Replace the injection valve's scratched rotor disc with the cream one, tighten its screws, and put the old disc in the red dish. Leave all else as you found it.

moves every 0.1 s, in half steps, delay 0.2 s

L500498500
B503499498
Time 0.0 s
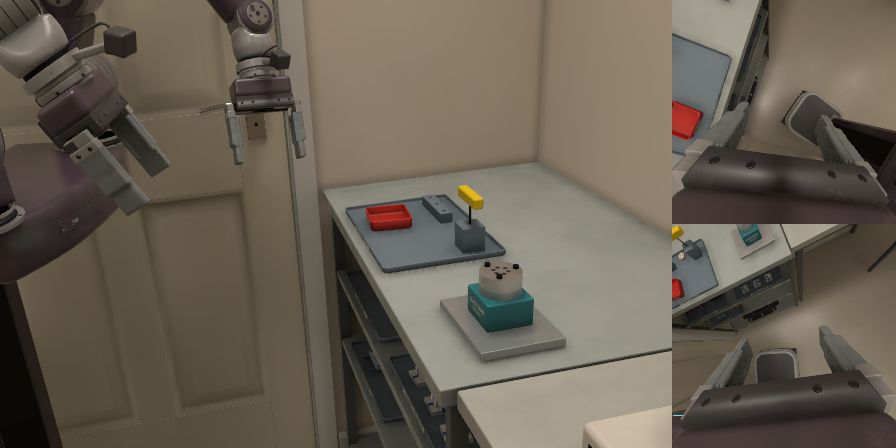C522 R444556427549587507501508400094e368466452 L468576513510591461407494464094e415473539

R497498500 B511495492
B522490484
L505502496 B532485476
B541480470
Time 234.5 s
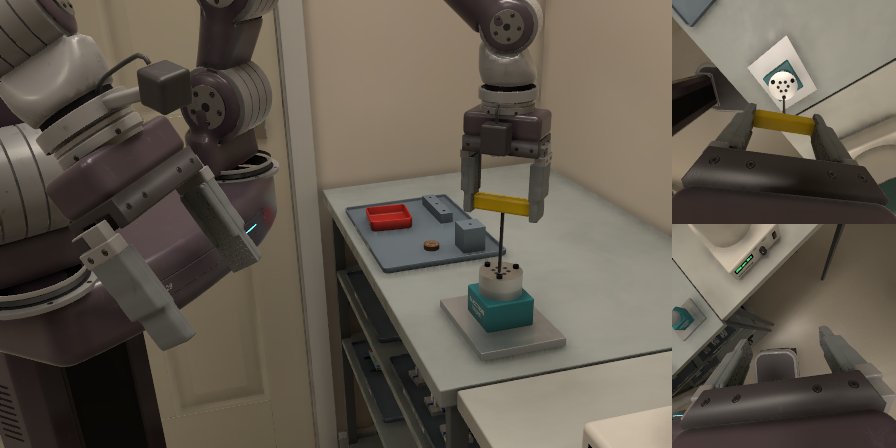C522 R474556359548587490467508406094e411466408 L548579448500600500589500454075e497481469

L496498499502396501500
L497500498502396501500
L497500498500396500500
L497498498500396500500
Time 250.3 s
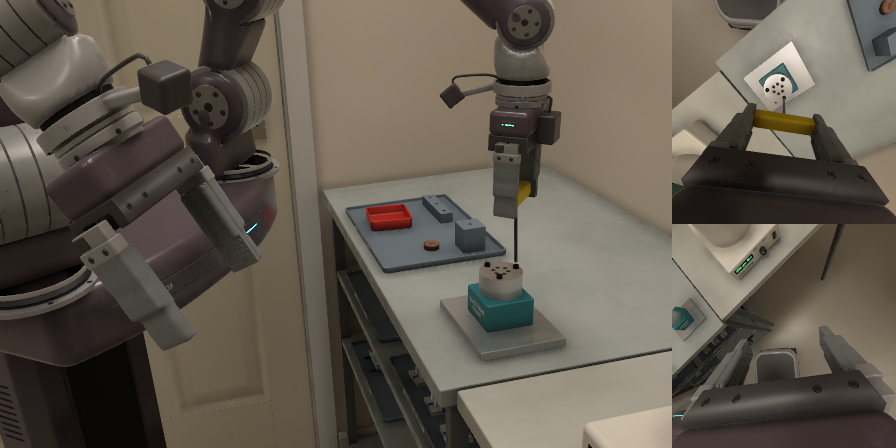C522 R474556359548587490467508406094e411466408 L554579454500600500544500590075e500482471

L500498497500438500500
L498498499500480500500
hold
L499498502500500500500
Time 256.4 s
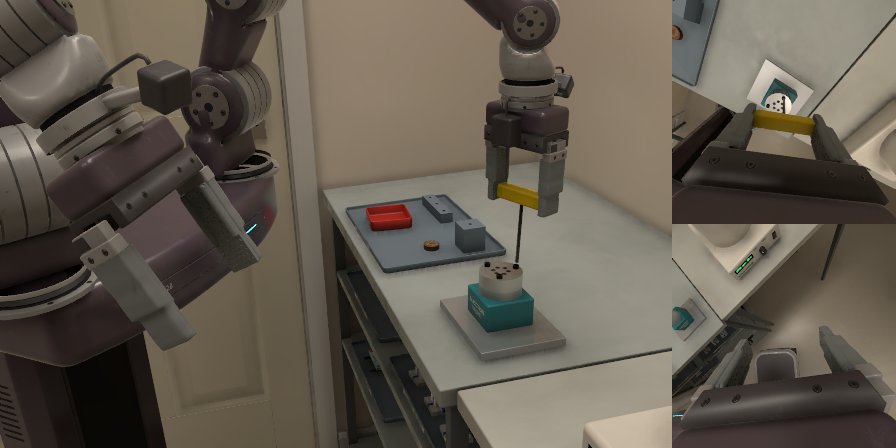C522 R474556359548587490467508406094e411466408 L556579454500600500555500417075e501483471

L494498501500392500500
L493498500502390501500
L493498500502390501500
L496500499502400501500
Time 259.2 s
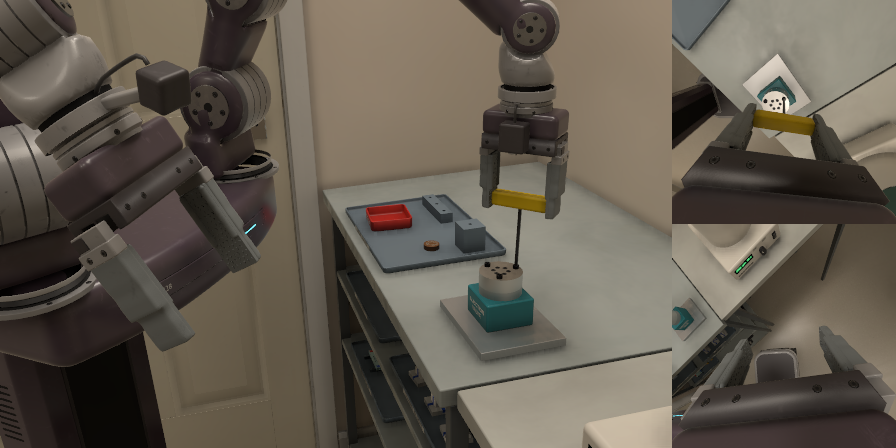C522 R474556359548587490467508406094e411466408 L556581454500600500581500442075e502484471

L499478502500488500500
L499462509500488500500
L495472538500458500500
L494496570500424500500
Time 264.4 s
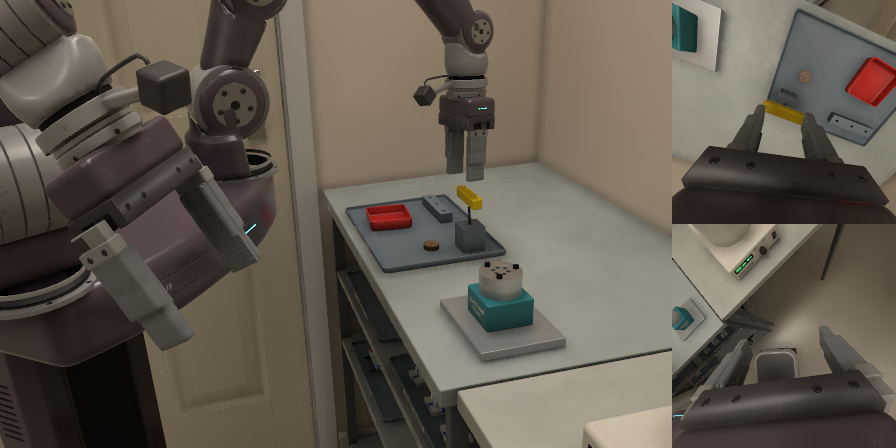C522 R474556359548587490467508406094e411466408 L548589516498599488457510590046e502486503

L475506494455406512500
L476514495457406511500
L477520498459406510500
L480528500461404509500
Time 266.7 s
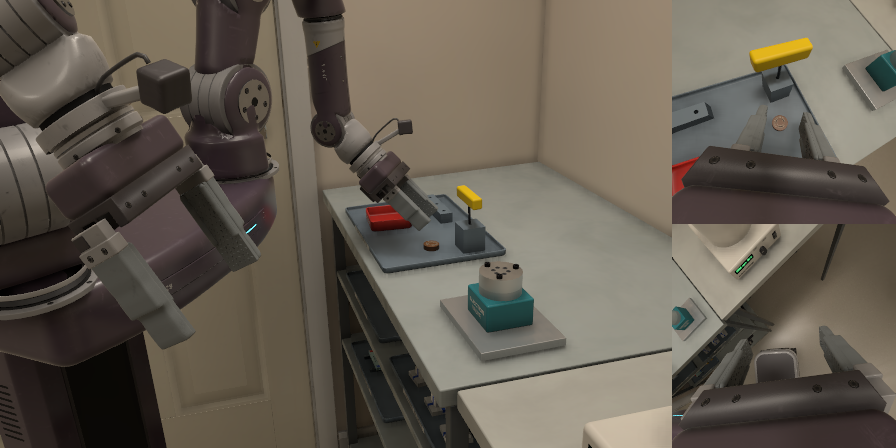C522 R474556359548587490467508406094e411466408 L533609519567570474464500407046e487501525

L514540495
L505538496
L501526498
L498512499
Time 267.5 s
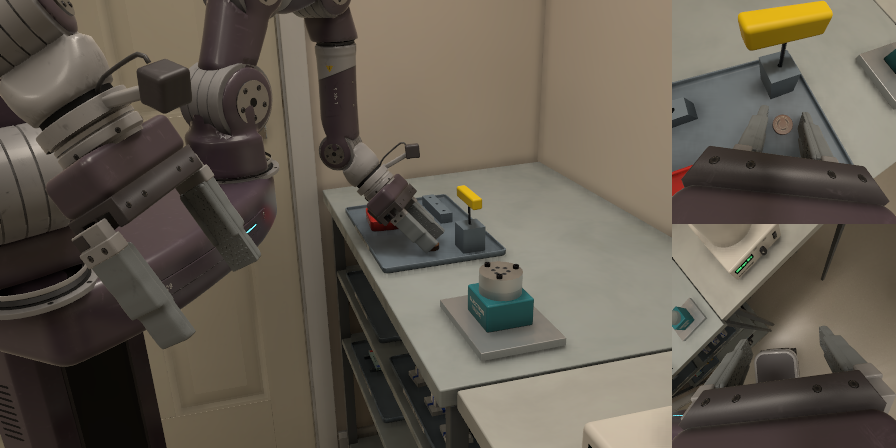C522 R474556359548587490467508406094e411466408 L536620518567570474463500407043e492511527

hold
hold
hold
L501496498
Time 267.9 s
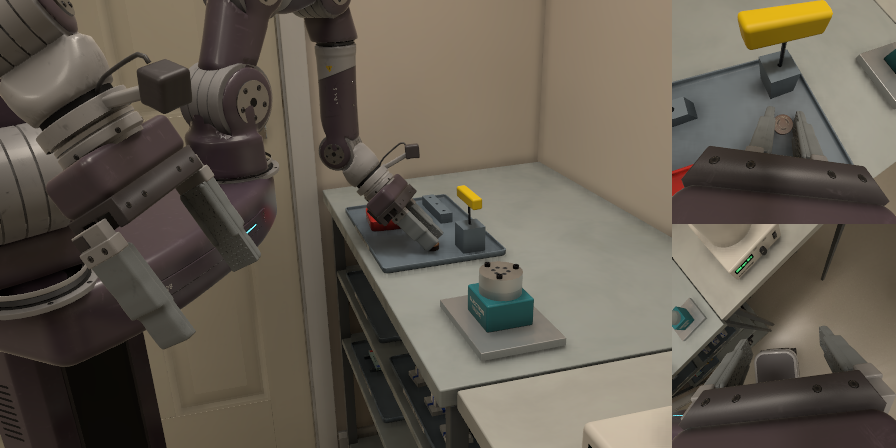C522 R474556359548587490467508406094e411466408 L536620518567570474463500407027e492511527

L501480498
L498462499
L498454499
L500456500
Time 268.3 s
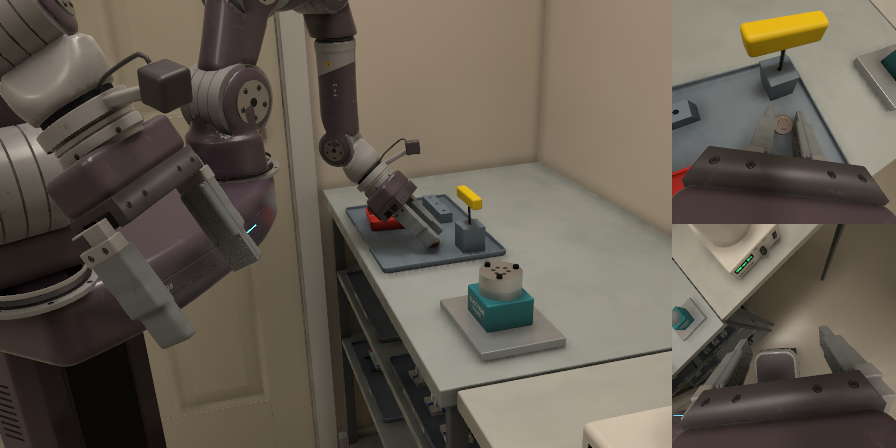C522 R474556359548587490467507406094e411466408 L536617518567570474464500407027e491510527

L501474498
L501490498
hold
hold
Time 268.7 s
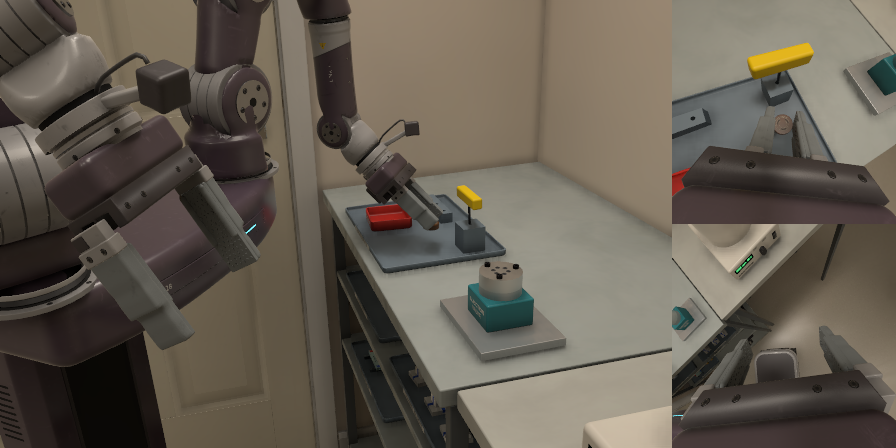C522 R474556359548587490467508406094e411466408 L536610518567570474464500407027e489502524

L498500499
hold
hold
L498500499
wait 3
L483500544500484500500
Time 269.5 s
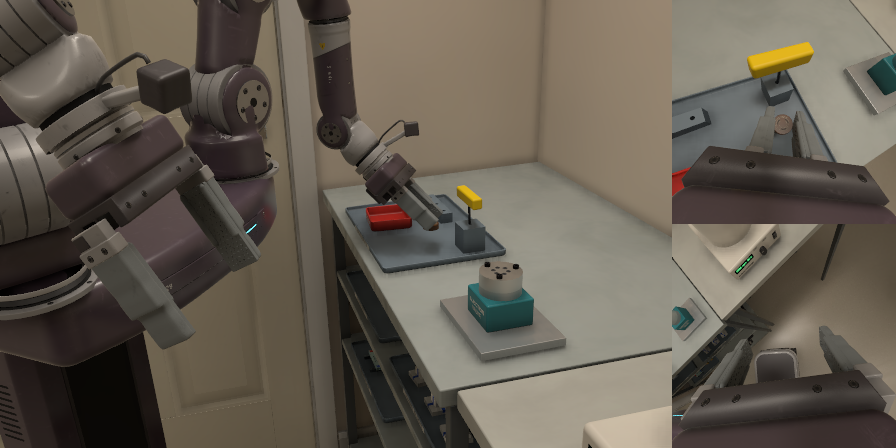C522 R474556359548587490467508406094e411466408 L536610518567570474464500407027e489502524

L465500590500468500500
L457500604500464500500
L458502603502464501500
L463502592502468501500
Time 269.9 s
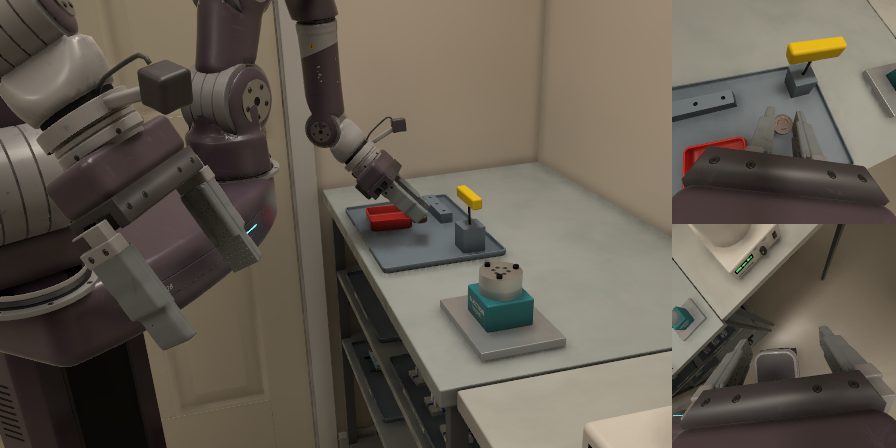C522 R474556359548587490467508406094e411466408 L531610531570569484478499402027e484503528

L470500577502472501500
L479500554502478501500
L487498532502486501500
L493498517
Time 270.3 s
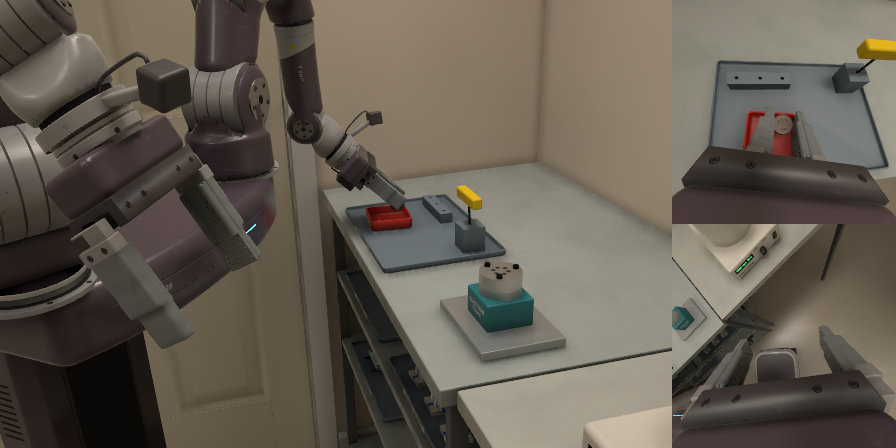C522 R474556359548587490467508406094e411466408 L524611548572569498498499400027e476504534

hold
hold
hold
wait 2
L501498498
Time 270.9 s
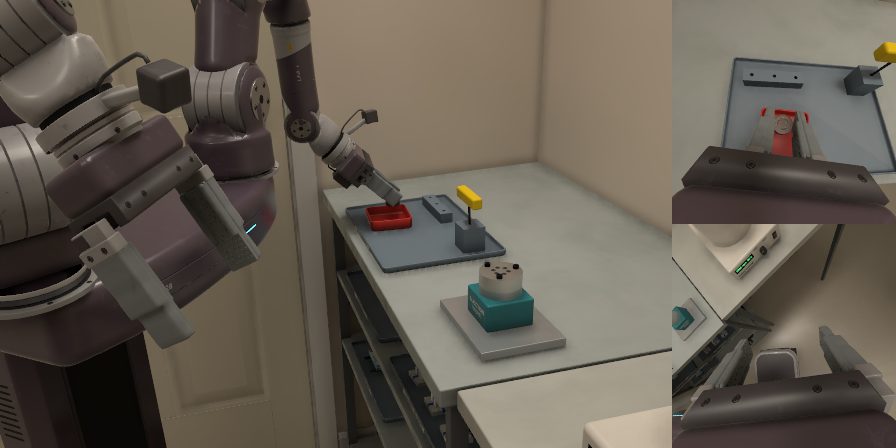C522 R474556359548587490467508406094e411466408 L522611553572570503505500400027e474504535

hold
L501498498
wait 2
L494524498
L491546499
L493540500
L497522500500498500510
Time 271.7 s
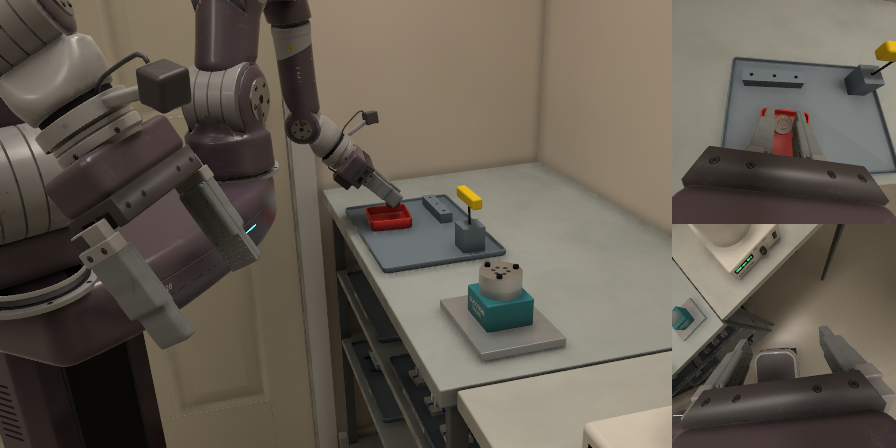C522 R474556359548587490467508406094e411466408 L522611553572570503504500400027e475506536

L500508497500500500509
hold
hold
hold
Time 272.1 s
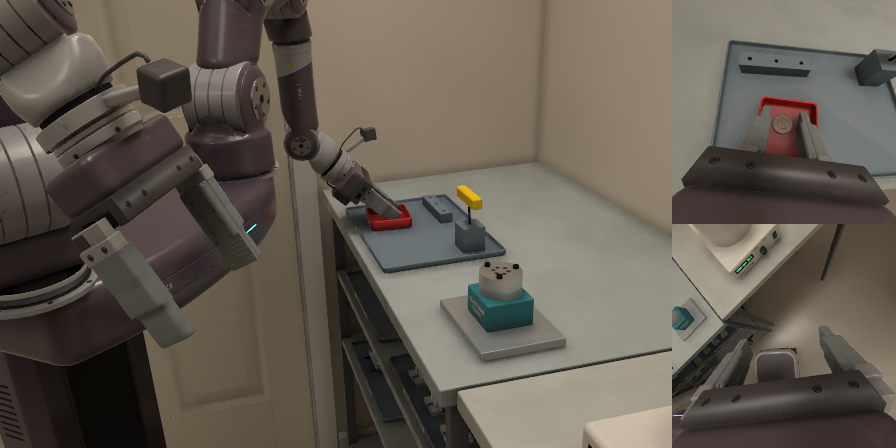C522 R474556360548587490467508406094e411466408 L521619553572570503504500400036e475511539

hold
hold
L498458499
L496418499500500500540
L484404496500500500540
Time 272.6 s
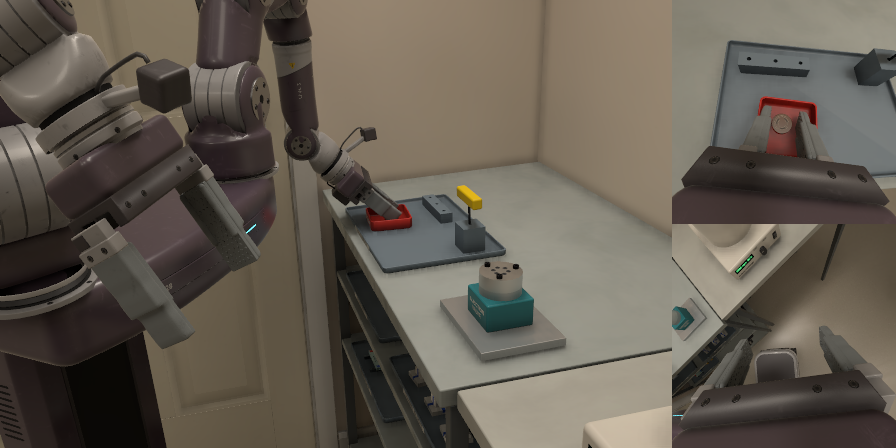C522 R474556359548587490467508406094e411466408 L521619553572570503504500400036e475511539

L471404496500500500540
L465410497500500500518
L465422497
L472444497
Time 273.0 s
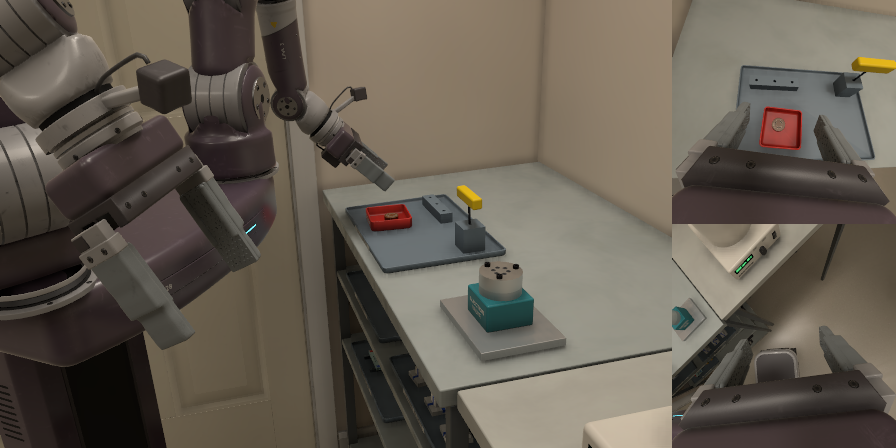C522 R474556359548587490467507406094e411466408 L516597552572570504505500400094e469494530

L484466498
L494484498
L498494499
hold
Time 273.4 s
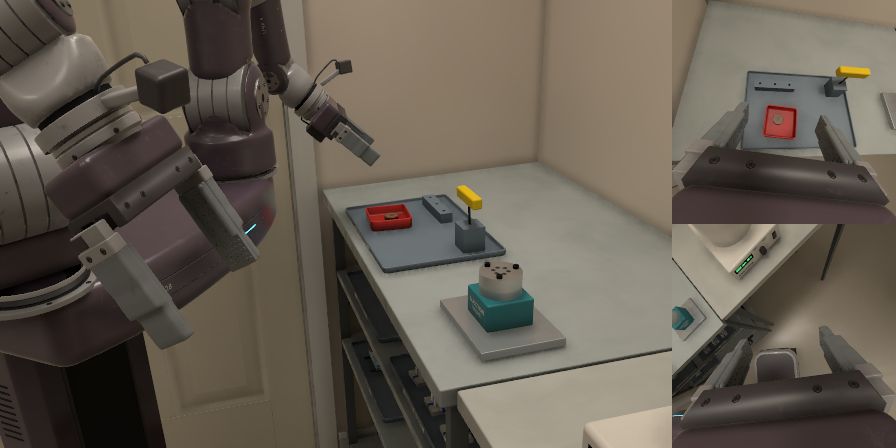C522 R474556359548587490467508406094e411466408 L511587552572570504505500400094e464484522

hold
hold
hold
hold
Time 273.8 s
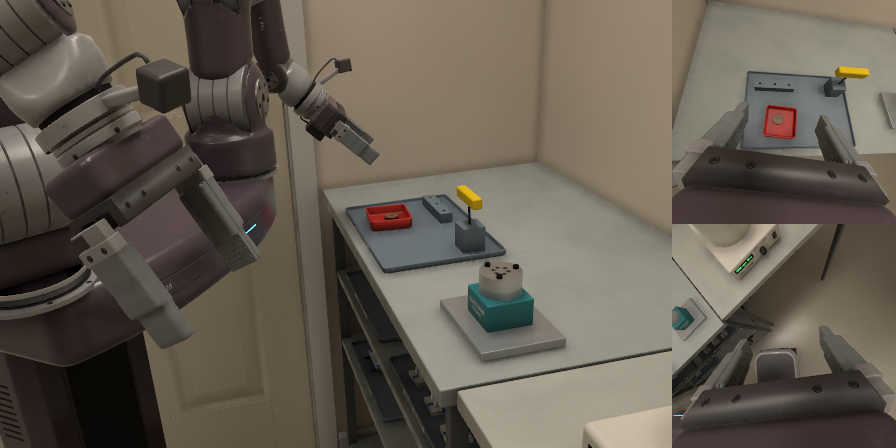C522 R474556359548587490467508406094e411466408 L511587552572570503505500400094e464484522

hold
hold
hold
hold
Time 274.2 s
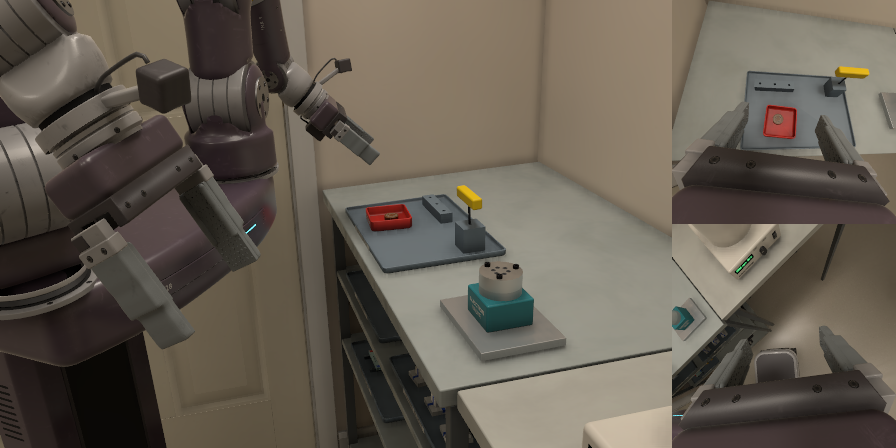C522 R474556359548587490467508406094e411466408 L511587552572570503505500400094e464484522

hold
hold
hold
hold
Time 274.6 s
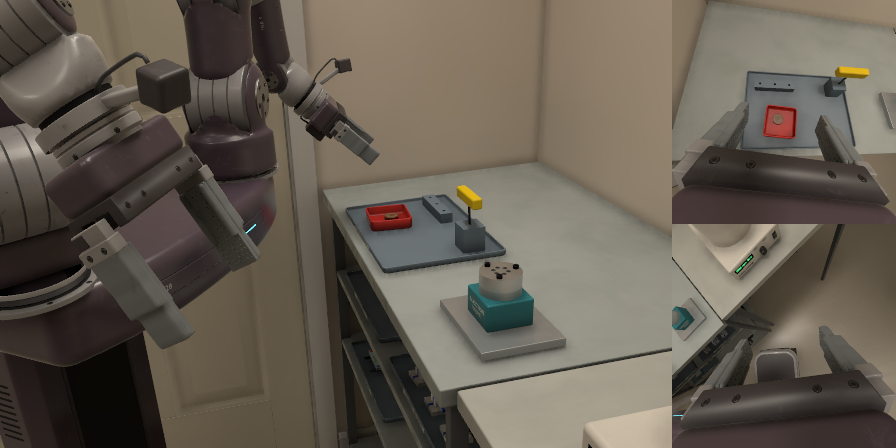C522 R474556359548587490467508406094e411466408 L511587552572570503505500400094e464484522

done
